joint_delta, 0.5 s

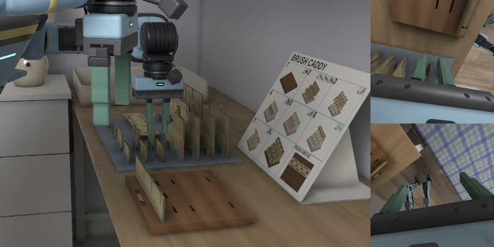R joints 146 54 -89 107 -70 105 -125, 462 -276 1041, -1 1 -100, 1 -100 -1, 110. L joints 114 58 -79 123 89 -96 -4, 436 258 873, 0 -1 -100, -93 -37 0, 22. Torso joints 339. Base. Camera 637 -994 1200, -10 96 -24, 99 11 2

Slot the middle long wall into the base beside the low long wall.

L478687538472515495287500 B500500500
